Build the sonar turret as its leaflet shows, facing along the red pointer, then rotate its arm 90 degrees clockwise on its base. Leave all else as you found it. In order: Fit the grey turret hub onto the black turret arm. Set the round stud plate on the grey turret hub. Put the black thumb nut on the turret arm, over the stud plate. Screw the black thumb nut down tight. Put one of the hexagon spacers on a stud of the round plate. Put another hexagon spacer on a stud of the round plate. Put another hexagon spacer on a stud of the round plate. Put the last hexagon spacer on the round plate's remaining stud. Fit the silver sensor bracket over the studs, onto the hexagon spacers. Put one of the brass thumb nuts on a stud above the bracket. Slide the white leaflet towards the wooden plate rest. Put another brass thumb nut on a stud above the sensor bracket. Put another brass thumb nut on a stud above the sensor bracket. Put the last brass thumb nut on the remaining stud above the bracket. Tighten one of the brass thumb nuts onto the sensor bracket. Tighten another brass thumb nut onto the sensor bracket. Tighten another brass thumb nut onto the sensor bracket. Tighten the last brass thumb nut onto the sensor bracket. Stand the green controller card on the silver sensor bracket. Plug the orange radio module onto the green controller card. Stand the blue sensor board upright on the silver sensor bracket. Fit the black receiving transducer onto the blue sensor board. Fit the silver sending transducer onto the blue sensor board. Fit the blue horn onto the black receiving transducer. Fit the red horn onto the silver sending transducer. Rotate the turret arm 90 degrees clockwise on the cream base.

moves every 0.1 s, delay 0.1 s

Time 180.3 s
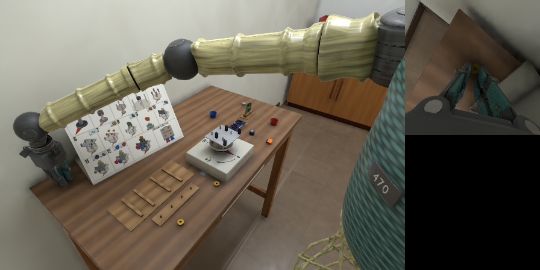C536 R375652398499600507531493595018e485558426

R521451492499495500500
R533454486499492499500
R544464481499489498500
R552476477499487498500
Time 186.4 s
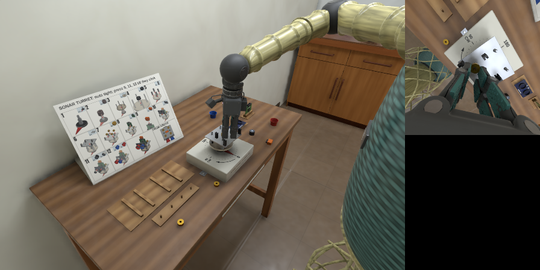C536 R523622423500600500506500600018e621541488

hold
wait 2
R499500500500500501500
R498501500499500502500
R498502500499500502500
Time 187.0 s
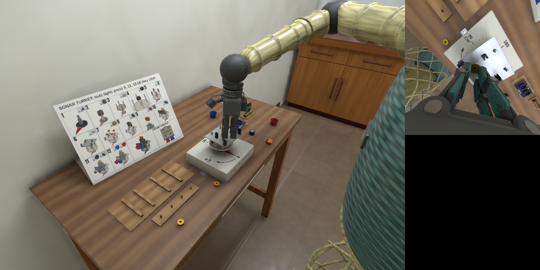C536 R523622423500600500506500600018e621541488

R499503500
R500503499
R500502499
R500501499
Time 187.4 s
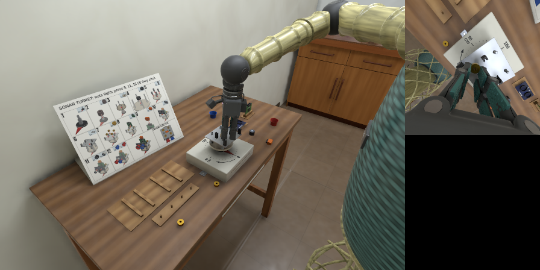C536 R522623423498600499506501600018e622541488

R499501499
hold
R499500500
R499501501
